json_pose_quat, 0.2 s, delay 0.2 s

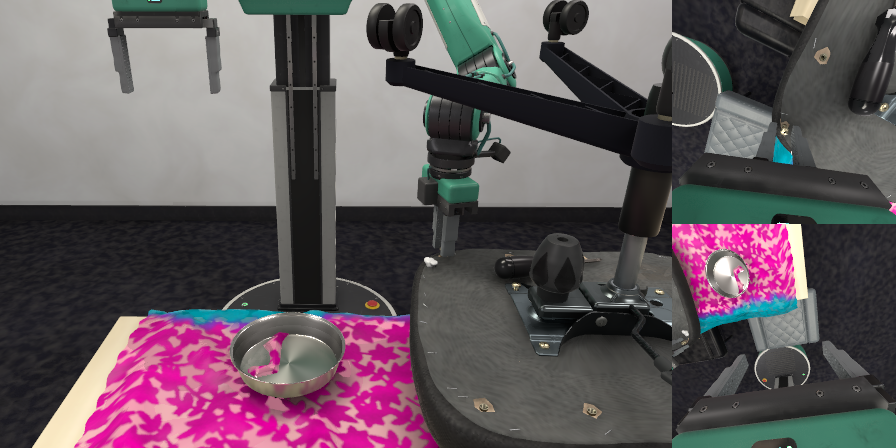R 645 -132 347, 0 0 -100, 0 -100 0, 110. L 619 268 90, 1 1 -100, 97 23 1, 22. Camera 1384 100 465, -91 -1 -41, -1 100 0
{"right": {"position": [0.645, -0.132, 0.347], "rotation": [0.000, 1.000, 0.000, -0.001], "gripper": 0.110}, "left": {"position": [0.619, 0.268, 0.090], "rotation": [0.000, -0.620, -0.784, -0.004], "gripper": 0.022}}

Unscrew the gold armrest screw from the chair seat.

{"right": {"position": [0.645, -0.133, 0.347], "rotation": [0.000, 1.000, 0.000, 0.000]}, "left": {"position": [0.619, 0.269, 0.089], "rotation": [-0.001, -0.897, -0.442, 0.000]}}
